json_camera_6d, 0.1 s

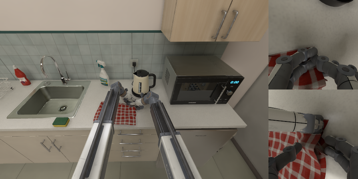R -4 144 975, -51 38 77, 86 24 45, 42, tips 0 -30 145, 12 29 146, -12 29 147. L -10 123 1017, 49 58 65, 87 -27 -41, 0, tips 0 3 143, 12 0 145, -12 0 145. Camera 763, 0 -77 -63
{"right": {"position": [-0.004, 0.144, 0.975], "rotation": [0.016, -0.890, 0.456, 0.860, 0.244, 0.448], "gripper": 0.042, "thumb": [0.000, -0.030, 0.145], "index": [0.012, 0.029, 0.146], "middle": [-0.012, 0.029, 0.147]}, "left": {"position": [-0.010, 0.123, 1.017], "rotation": [0.061, -0.764, 0.643, 0.871, -0.274, -0.408], "gripper": 0.000, "thumb": [0.000, 0.003, 0.143], "index": [0.012, 0.000, 0.145], "middle": [-0.012, 0.000, 0.145]}}

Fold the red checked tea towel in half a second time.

{"right": {"position": [-0.004, 0.145, 0.977], "rotation": [0.017, -0.890, 0.456, 0.860, 0.246, 0.448], "gripper": 0.046, "thumb": [0.000, -0.030, 0.145], "index": [0.012, 0.029, 0.146], "middle": [-0.012, 0.036, 0.148]}, "left": {"position": [-0.010, 0.125, 1.018], "rotation": [0.061, -0.764, 0.643, 0.871, -0.274, -0.408], "gripper": 0.000, "thumb": [0.000, -0.013, 0.134], "index": [0.012, 0.013, 0.138], "middle": [-0.012, 0.013, 0.138]}}
